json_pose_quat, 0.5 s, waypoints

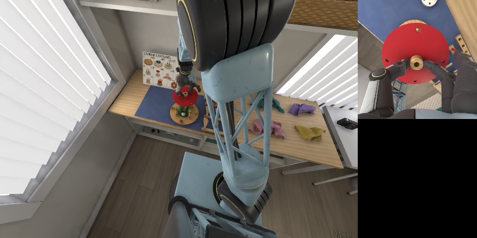R 581 329 270, 4 -4 -100, 71 -70 6, 30, tips 0 -29 175, 30 96 176, 0 24 178, -30 97 175. Base. Camera 5 221 899, 49 13 -86, 26 -96 0
{"arm": {"position": [0.581, 0.329, 0.270], "rotation": [0.025, 0.922, 0.386, 0.014], "gripper": 0.030, "thumb": [0.000, -0.029, 0.175], "index": [0.030, 0.096, 0.176], "middle": [0.000, 0.024, 0.178], "ring": [-0.030, 0.097, 0.175]}, "base": [0.000, 0.000, 0.000]}

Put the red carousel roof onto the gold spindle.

{"arm": {"position": [0.581, 0.328, 0.265], "rotation": [0.028, 0.922, 0.385, 0.011], "gripper": 0.015, "thumb": [0.000, -0.009, 0.168], "index": [0.030, 0.095, 0.175], "middle": [0.000, -0.006, 0.165], "ring": [-0.030, 0.095, 0.176]}}
